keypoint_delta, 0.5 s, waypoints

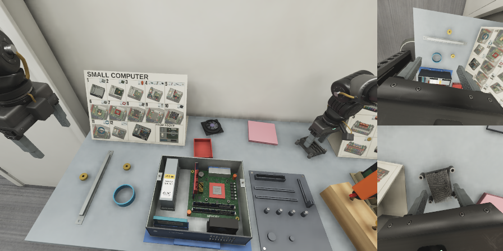R 526 611 477, 0 100 0, -95 0 -31, 64. L -330 344 284, 0 100 0, 18 0 98, 87. Base. Head -3 47. Camera 650, 0 73 68, 100 0 0

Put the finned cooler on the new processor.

R500520500500500501500500499 L500499501500500500500500500 B500500500 E501500
